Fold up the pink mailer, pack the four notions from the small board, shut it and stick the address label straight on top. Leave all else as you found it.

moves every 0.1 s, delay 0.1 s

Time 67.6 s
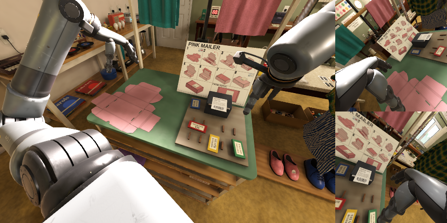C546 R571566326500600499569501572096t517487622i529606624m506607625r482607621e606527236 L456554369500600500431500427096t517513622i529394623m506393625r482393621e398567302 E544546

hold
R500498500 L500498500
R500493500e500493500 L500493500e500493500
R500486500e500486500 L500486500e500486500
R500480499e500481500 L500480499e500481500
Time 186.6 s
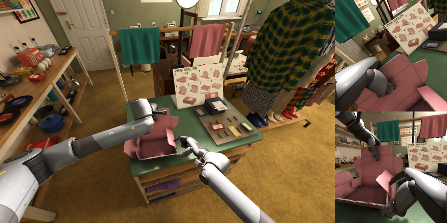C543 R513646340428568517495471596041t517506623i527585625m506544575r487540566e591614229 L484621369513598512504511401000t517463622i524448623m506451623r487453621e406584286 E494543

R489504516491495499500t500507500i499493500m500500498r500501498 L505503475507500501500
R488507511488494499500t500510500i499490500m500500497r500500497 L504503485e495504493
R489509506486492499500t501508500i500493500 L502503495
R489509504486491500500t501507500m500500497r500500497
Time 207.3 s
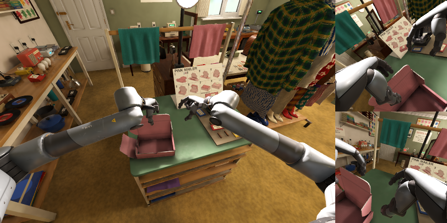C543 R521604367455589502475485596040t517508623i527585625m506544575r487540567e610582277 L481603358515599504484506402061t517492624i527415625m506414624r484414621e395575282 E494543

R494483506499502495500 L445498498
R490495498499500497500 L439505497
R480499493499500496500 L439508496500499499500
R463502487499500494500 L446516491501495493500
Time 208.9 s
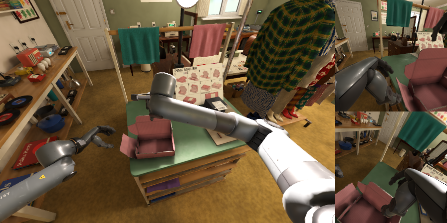C543 R480598357487599495478502598040t517508623i527585625m506544575r487540567e575578307 L430625340559577524522513403061t517492624i527415625m506414624r484414621e375575222 E494543

hold
hold
R501499499
hold
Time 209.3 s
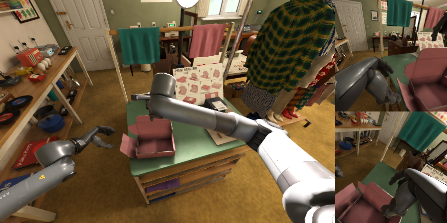C543 R480598357487599495478502598040t517508623i527585625m506544575r487540567e575578307 L430625340559577524522513403061t517492624i527415625m506414624r484414621e375574223 E494543

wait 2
R500500500i500501500m500499500
Rt500496501i500505501m500500507r500500503
Rt500489501i501512501m500510529r500500519
Rt500483499i502518499m500538545r499521546
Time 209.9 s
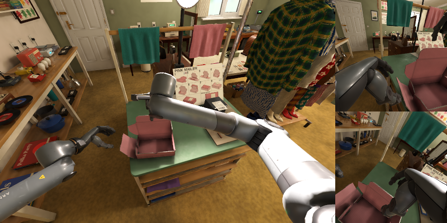C543 R480598356487599495478502598041t517507624i527586625m506544577r487540567e575578307 L430625340559577524522513403061t517492624i527415625m506414624r484414621e375574223 E494543

Rt500484498i502516498m500560540r496555550
Rm500553520r495561534
Rm500526503r496547509
Rm500510499r498519499
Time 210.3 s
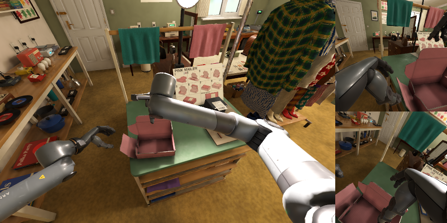C543 R480598356487599495478502598095t517489622i529605624m506597626r484584622e575578307 L430625340559577524522513403061t517492624i527415625m506414624r484414621e375574223 E494543

Rt500499500r499509498
Rm500504500
Li500499500
Lt500504500i501494501m500511497r500505499
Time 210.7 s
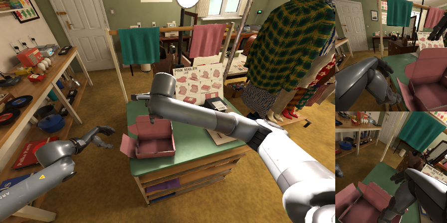C543 R480598356487599495478502598096t517487622i529605624m506606625r482606621e575578307 L430625340559577524522513403061t517492624i527415625m506414624r484414621e375574223 E494543

Lt500511500i501487501m500529483r502523491
Lt500517499i502484500m500537465r503542470
Lt500517498i501487498m500528459r502538454
Lm500514472r501522459
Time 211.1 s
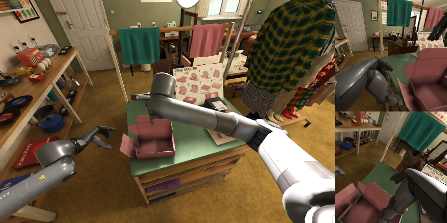C543 R480598356487599495478502598096t517487622i529605624m506607625r482606621e575578307 L430625340559577524522513403064t517502624i528401626m506442607r486439611e375574223 E494543

hold
Lm500502493
Lr500500495
R499503503500503500500t500506502i499495501m500495500r501494500 Lt500496501i499505501m500500496
